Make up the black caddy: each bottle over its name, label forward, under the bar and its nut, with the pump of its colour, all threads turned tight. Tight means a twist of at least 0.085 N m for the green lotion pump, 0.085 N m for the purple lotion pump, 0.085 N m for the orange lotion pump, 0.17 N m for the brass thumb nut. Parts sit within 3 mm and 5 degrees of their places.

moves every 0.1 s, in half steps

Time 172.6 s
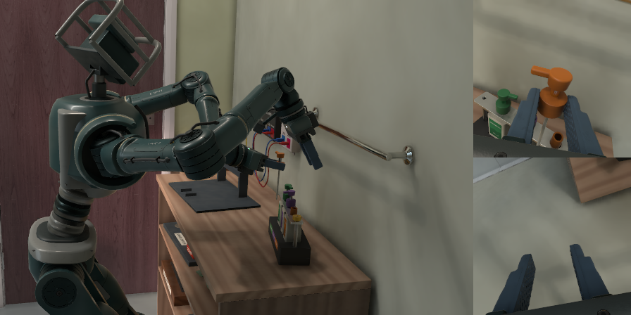C514 R552588580547588501489505599040e486569524 L538604649586527544546499411028e473558690

hold
L500500500
L503500500
L517502494
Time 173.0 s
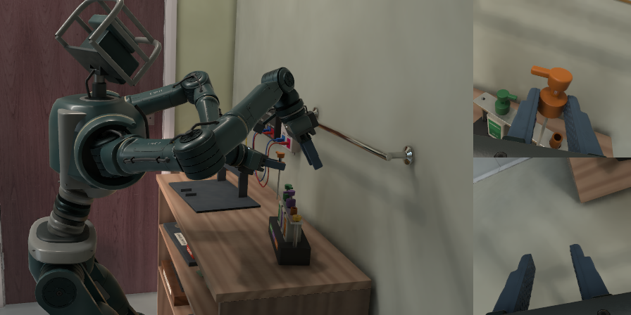C514 R552588580547588501488505599040e486569524 L538604649586527544546499411028e473558691

L532504489
L541504486
L542506485
L534504491501498499500
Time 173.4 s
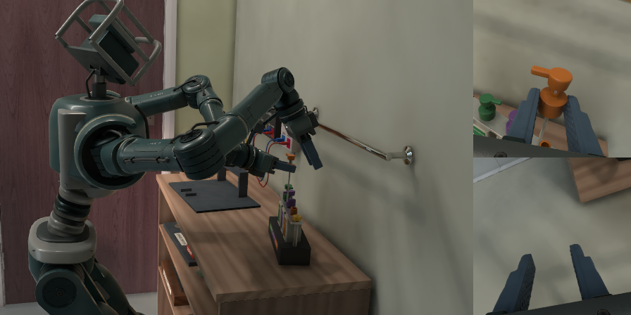C514 R552588580547588501489505599040e486569524 L546605646585528544546499411028e474561686

L521504492
L513504495500500500500
L508506497
L504510498
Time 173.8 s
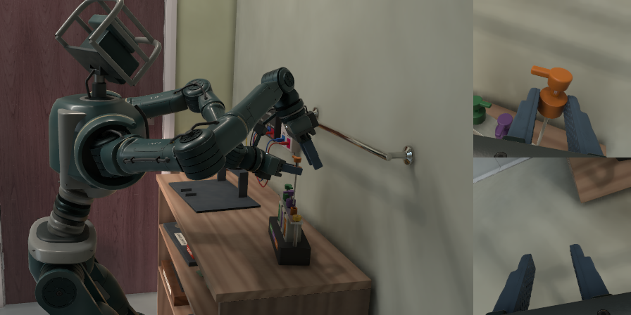C514 R552588580547588501488505599040e486569524 L550606645585527545547499412028e475563684

L501514499
L501524499
L500536500
L500552500
